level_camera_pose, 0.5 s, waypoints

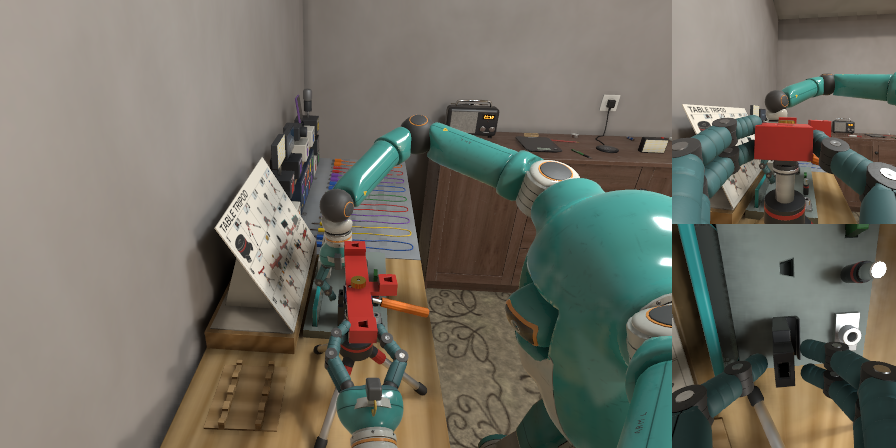R 23 648 860, 7 100 -1, 99 -7 -9, 27, tips 0 -22 145, 12 21 146, -12 22 146. L 47 468 526, -5 -33 94, 100 2 6, 35, tips 0 27 145, 12 -26 146, -12 -25 146. Base. Camera 747, 1 47 88, 100 -1 0
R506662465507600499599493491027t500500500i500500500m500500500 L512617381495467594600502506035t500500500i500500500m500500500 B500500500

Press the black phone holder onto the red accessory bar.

R506662465508600499599492492011t500508500i500494500m500492500 L512617381495467594600502506021t500465485i500529489m500528489
